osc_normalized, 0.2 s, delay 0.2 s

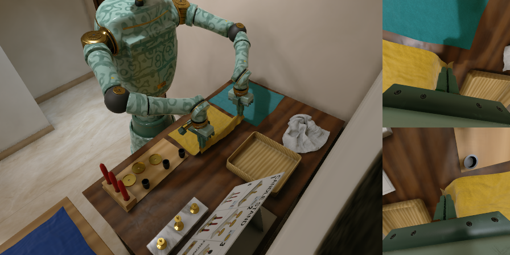R 547 -132 90, 11 1 -99, -99 1 -11, 2. L 555 147 89, 12 1 -99, 99 1 12, 2. Base. Camera 980 -650 897, -48 50 -72, 74 67 -2

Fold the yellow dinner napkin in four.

[-0.159, 0.010, 0.037, -0.006, -0.100, -0.001, 0.97, -0.156, 0.014, 0.038, -0.001, -0.100, 0.001, 0.97, 0.000, 0.000, 0.000]
